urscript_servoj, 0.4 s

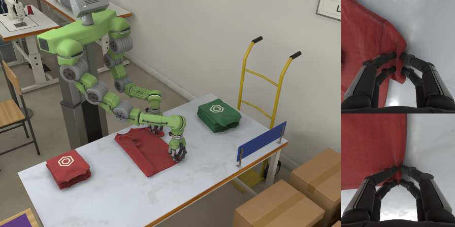R joints -18 41 1 50 144 111 101, 608 -25 16, 1 0 -100, 49 87 0, 3, tips 18 -8 146, 18 11 147, -18 11 147, -18 -9 146. L joints -14 -36 52 85 135 128 44, 364 127 16, 0 0 -100, 26 97 0, 6, tips 19 12 146, 18 -11 147, -18 -12 146, -18 11 147. Torso joints 740. Base. Camera 1323 -1280 1322, -43 70 -57, 86 51 -1
servoj([-0.3164, 0.7081, 0.0194, 0.8657, 2.5113, 1.9341, 1.7690]) # right
rq_move(249) # right
set_thumb([0.018, -0.008, 0.146]) # right
set_index([0.018, 0.011, 0.147]) # right
set_middle([-0.018, 0.011, 0.147]) # right
set_ring([-0.018, -0.009, 0.146]) # right
servoj([-0.2449, -0.6227, 0.9152, 1.4909, 2.3483, 2.2260, 0.7624]) # left
rq_move(242) # left
set_thumb([0.019, 0.012, 0.146]) # left
set_index([0.018, -0.011, 0.147]) # left
set_middle([-0.018, -0.012, 0.146]) # left
set_ring([-0.018, 0.011, 0.147]) # left
set_torso([0.740])
set_base([0.000, 0.000, 0.0000])

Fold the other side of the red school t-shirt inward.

servoj([-0.3141, 0.7003, 0.0174, 0.8686, 2.5149, 1.9277, 1.7699]) # right
rq_move(255) # right
set_thumb([0.018, -0.007, 0.146]) # right
set_index([0.018, 0.005, 0.147]) # right
set_middle([-0.018, 0.003, 0.146]) # right
set_ring([-0.018, -0.002, 0.146]) # right
servoj([-0.2511, -0.6176, 0.9084, 1.4852, 2.3493, 2.2220, 0.7706]) # left
rq_move(255) # left
set_thumb([0.019, 0.004, 0.147]) # left
set_index([0.018, -0.003, 0.147]) # left
set_middle([-0.018, -0.007, 0.147]) # left
set_ring([-0.018, 0.004, 0.147]) # left
set_base([0.000, 0.000, 0.0002])
